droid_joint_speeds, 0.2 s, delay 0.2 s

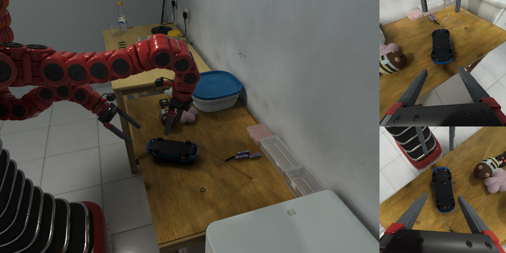R joints -38 24 26 6 -157 39 -144, 624 -102 164, -21 18 -96, 67 75 0, 80. L joints -26 -6 -15 36 -10 -26 153, 484 -16 93, 64 -35 -68, -48 -88 0, 80. Torso joints 670. Camera 460 -881 776, 22 76 -62, 96 -29 -2

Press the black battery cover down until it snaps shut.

[0.00, 0.00, 0.00, 0.00, 0.00, 0.00, 0.00, 0.00, 0.12, -0.02, 0.52, 0.00, 0.49, -0.01, 0.78, 0.00, 0.001]
